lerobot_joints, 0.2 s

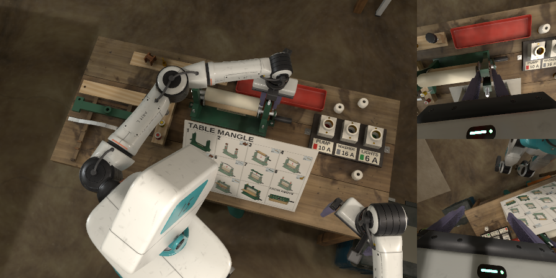R joints 128 60 -97 103 -65 110 -133, 393 -310 1150, 0 0 -100, 0 100 0, 128. L joints 95 12 -96 51 -83 89 69, 601 112 957, 0 1 -100, 50 -87 -1, 32. Torso joints 368. Base. Camera 94 -146 2214, 21 24 -95, 70 -71 -3
{"right_j1.pos": 127.6, "right_j2.pos": 59.8, "right_j3.pos": -96.9, "right_j4.pos": 102.9, "right_j5.pos": -65.1, "right_j6.pos": 110.4, "right_j7.pos": -133.5, "right_grip.pos": 100, "left_j1.pos": 95.2, "left_j2.pos": 11.6, "left_j3.pos": -96.4, "left_j4.pos": 51.2, "left_j5.pos": -82.9, "left_j6.pos": 89.5, "left_j7.pos": 68.9, "left_grip.pos": 25, "t1.pos": 368.4, "forward.pos": 0.0, "left.pos": 0.0, "turn_left.pos": 0.0}

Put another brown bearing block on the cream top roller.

{"right_j1.pos": 127.6, "right_j2.pos": 59.8, "right_j3.pos": -96.9, "right_j4.pos": 102.9, "right_j5.pos": -65.1, "right_j6.pos": 110.4, "right_j7.pos": -133.5, "right_grip.pos": 100, "left_j1.pos": 95.2, "left_j2.pos": 11.7, "left_j3.pos": -96.4, "left_j4.pos": 51.3, "left_j5.pos": -82.9, "left_j6.pos": 89.4, "left_j7.pos": 69.0, "left_grip.pos": 36, "t1.pos": 368.3, "forward.pos": 0.0, "left.pos": -0.1, "turn_left.pos": 0.0}
